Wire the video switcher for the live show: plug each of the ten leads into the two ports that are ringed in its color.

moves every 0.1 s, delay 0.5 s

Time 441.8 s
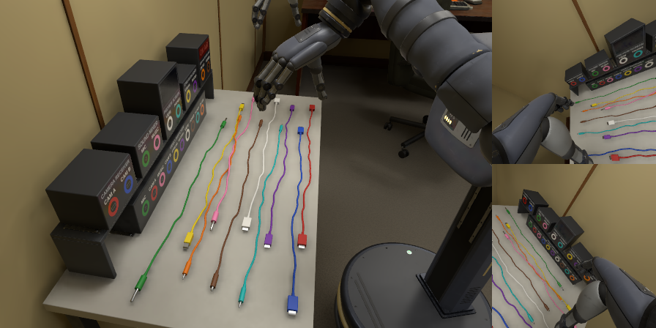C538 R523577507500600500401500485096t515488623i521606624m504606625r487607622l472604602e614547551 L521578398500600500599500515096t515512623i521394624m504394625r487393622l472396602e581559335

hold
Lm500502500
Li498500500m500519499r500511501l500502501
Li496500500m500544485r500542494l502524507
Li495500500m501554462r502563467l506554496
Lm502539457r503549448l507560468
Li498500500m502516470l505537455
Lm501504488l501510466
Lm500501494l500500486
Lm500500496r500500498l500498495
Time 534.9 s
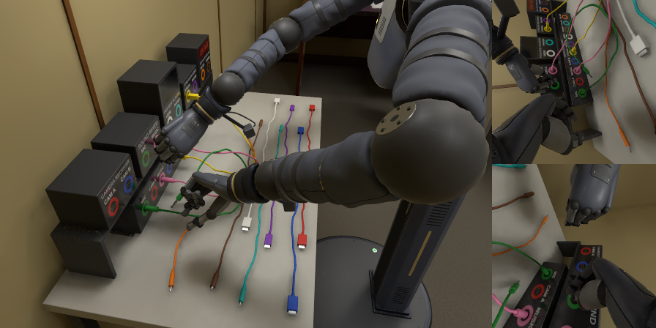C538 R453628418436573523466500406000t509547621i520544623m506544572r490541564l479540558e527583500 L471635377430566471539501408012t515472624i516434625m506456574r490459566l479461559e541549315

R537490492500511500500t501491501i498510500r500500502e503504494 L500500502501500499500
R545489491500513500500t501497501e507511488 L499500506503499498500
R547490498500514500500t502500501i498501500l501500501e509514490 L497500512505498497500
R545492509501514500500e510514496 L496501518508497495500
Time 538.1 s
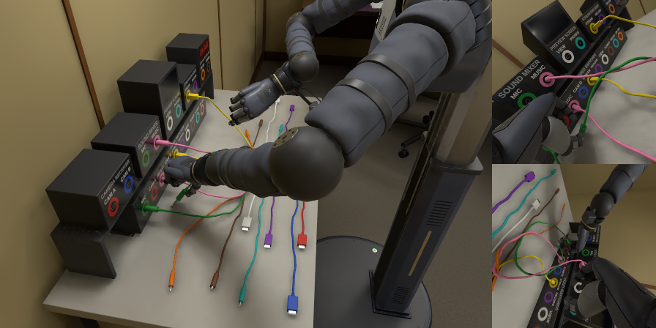C538 R494625458437566541446500416013t515528624i515566626m506544574r490541566l479540559e545590539 L460654422473595517568531434014t515474624i515433625m506456574r490459566l479461559e519572339

hold
hold
Lt500496500i500504500
hold
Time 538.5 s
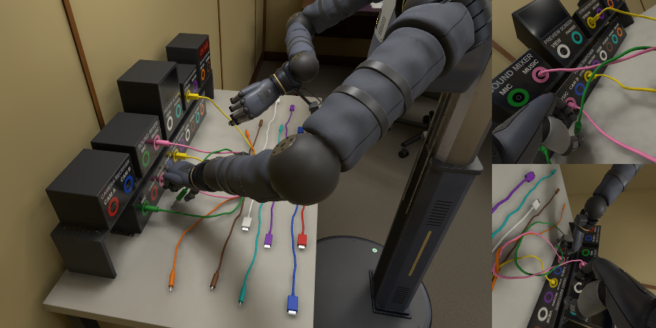C538 R494625458437566541446500416013t515528624i515566626m506544574r490541566l479540559e545590539 L458660423473595517568531434014t515474624i515433625m506456574r490459566l479461559e519575342

Lt500496500i500504500
Lt500496500i501504500
Li501504500
Lt500497500i501504500
Lt500496500i500504500
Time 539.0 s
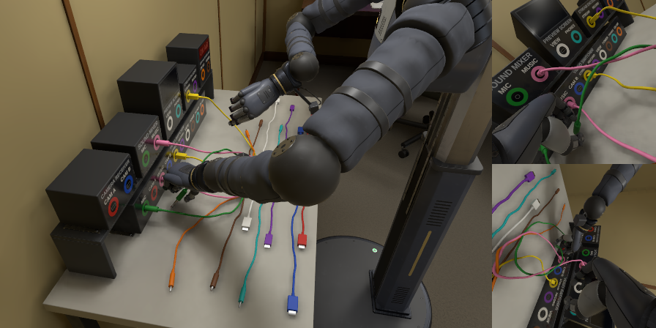C538 R494625458437566541446500416013t515528624i515566626m506544574r490541566l479540559e545590539 L458660423473595517568531434011t515472624i515435625m506456574r490459566l479461559e519576342

Li500504500
Lt500497499i500503499m500500499
Lt500496498i500505498m500500497r500500497l500499498
Ll501500497
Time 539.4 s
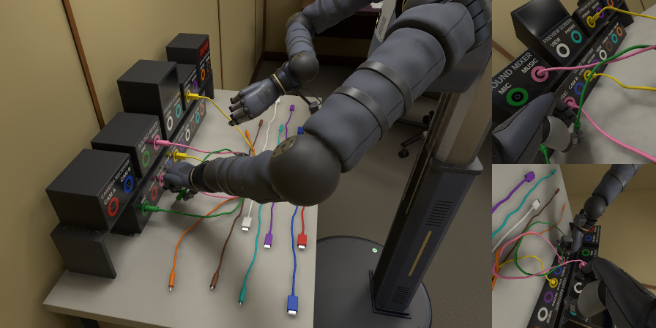C538 R494625458437566541446500416013t515528624i515566626m506544574r490541566l479540559e545590539 L458660423473595517568531434004t515468624i516439625m506456574r490459566l479461559e519576342

Lt500493498i501506498m500500497r500500497l501500497
Lm500500497r500500497l501500498
Lm500500497l500499498
hold
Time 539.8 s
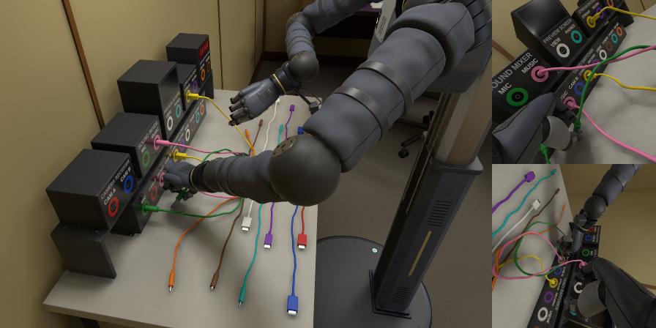C538 R494625458437566541446500416013t515528624i515566626m506544574r490541566l479540559e545590539 L458660423473595517568531434003t515467624i516441626m506456574r490459566l479461559e519576342

Lm500500497r499499498l500499498
L500499500
L501498500
L502496499
L504494499
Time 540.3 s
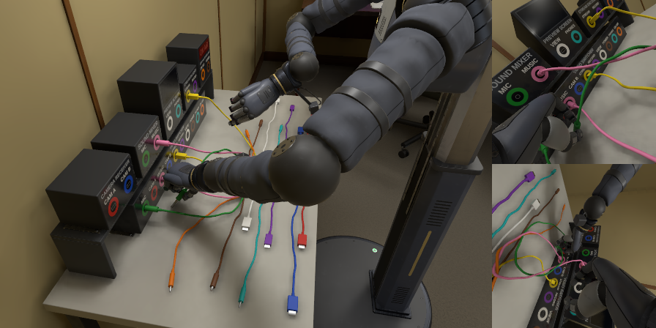C538 R494625458437566541446500416013t515528624i515566626m506544574r490541566l479540559e545590539 L458660423473595517568531434002t515466624i516442625m506456569r490459561l479460555e519576342

L505493499
L506492500
L504493499
hold
hold
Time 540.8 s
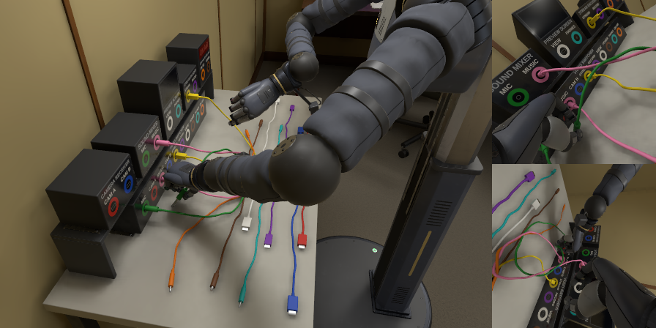C538 R494625458437566541446500416013t515528624i515566626m506544574r490541566l479540559e545590539 L458659423473595517568531434002t515466624i516442625m507456567r490459559l479459554e519575341

hold
L501499501499501501500t501489497i501510497
L502497501498502503500t502484495i503515495m500500499r500499499l500500499
L504495500497505505500m500499498r500499498l500499498e499495498
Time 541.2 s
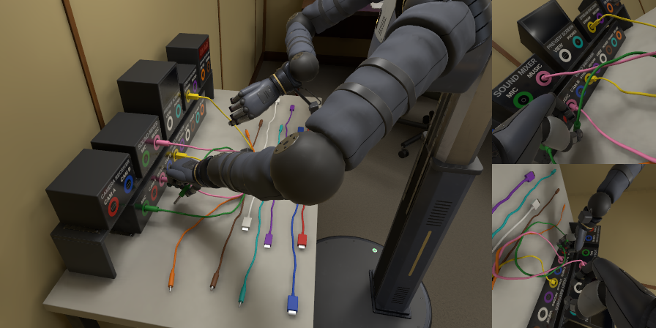C538 R494625458437566541446500416013t515528624i515566626m506544574r490541566l479540559e545590539 L461656423473595517568531434002t515466624i516442625m507456567r490459559l479459554e520573339

L505494499495508506500i503516494m500500497r500499498e499492496
L505490499493510508500m500500498r500499498e500491495
L506488498492511510500m500500498e500490494
L505485498492512511500
L504484498492512510500
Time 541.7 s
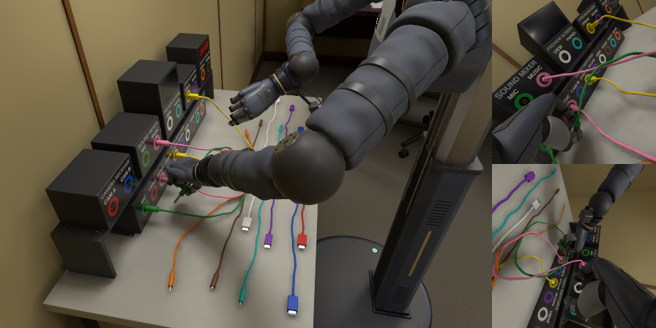C538 R494625458437566541446500416013t515528624i515566626m506544574r490541566l479540559e545590539 L461655423471595516567531432001t515465624i516442625m507456566r490459559l478459553e520572339

L503485497492512510500
L502488497492512510500
L501488497492512510500
L500486497492512510500
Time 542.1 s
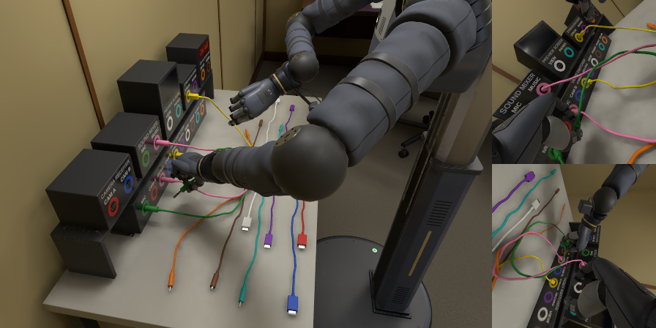C538 R494625458437566541446500416013t515528624i515566626m506544574r490541566l479540559e545590539 L463651422462592511553532421001t515465624i517442625m507455563r490457557l478458552e519569337

L500485497492512510500
L499484496492512510500
L499484496492513510500
L499484496492512510500
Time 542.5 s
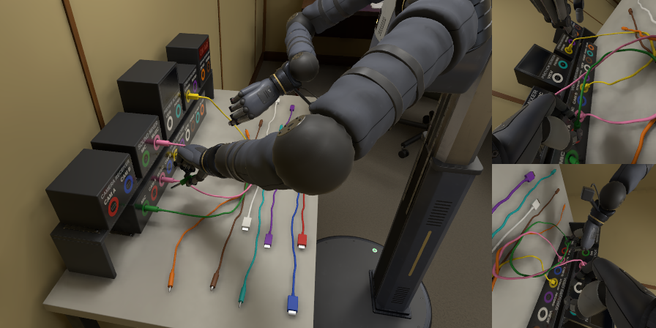C538 R494625458437566541446500416013t515528624i515566626m506544574r490541566l479540559e545590539 L464645421450586509532528410001t515465624i517442625m507455563r490457556l478458551e520563334

L499484496492512510500
L499484496492512510500
L499486496493510509500
L499488497494509508500
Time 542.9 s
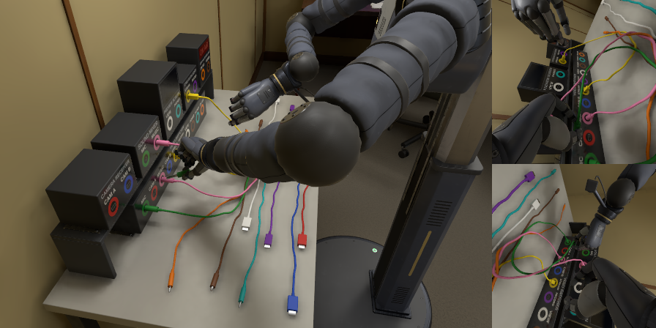C538 R494625458437566541446500416013t515528624i515566626m506544574r490541566l479540559e545590539 L463638419439579509512520403001t515465624i517442625m507455563r490457556l478458551e520558332

L499492498496506505500
L500495498497504503500t503485495l500500499
hold
hold
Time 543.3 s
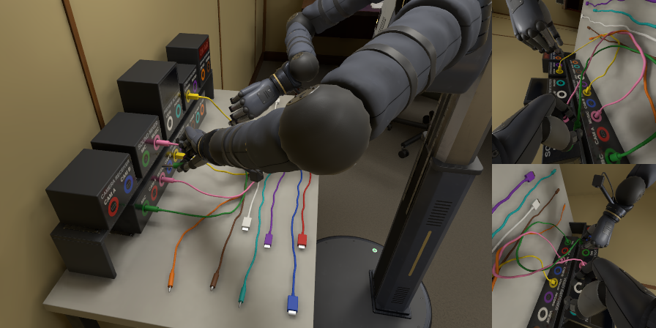C538 R494625458437566541446500416013t515528624i515566626m506544574r490541566l479540559e545590539 L462631418429570512491508401001t515465624i517442625m507455563r490457556l478458551e521552330

hold
L498501501500499500500
L495502502
L491503503500498500500
